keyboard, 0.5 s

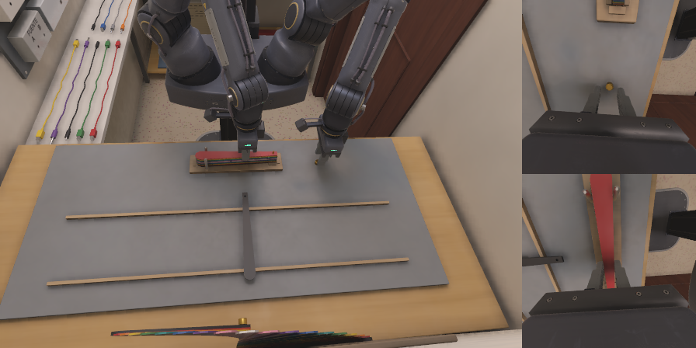R 3 661 476, 0 100 0, -9 0 100, 19. L 224 682 487, 0 100 0, -4 0 100, 30. Base. Camera 1552, 6 85 52, 100 -7 0

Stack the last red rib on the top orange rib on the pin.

R> z16
